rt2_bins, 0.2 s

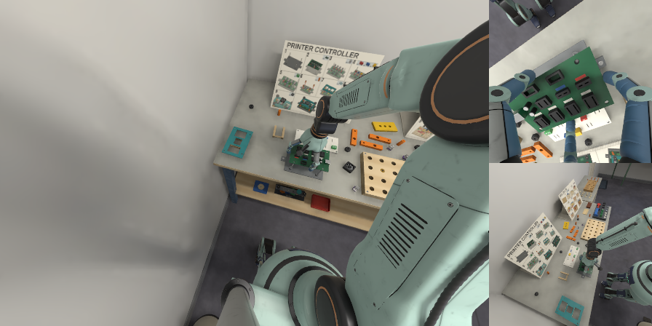R 431 81 74, -1 0 -100, 86 51 -1, 114, tips 0 -67 146, 54 31 147, -56 33 147. Base. Camera 32 228 669, 44 13 -89, 28 -96 0

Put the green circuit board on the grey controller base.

0 128 128 126 128 128 128 78 128 128 128 128 128 128 128 128 128 128 128 128
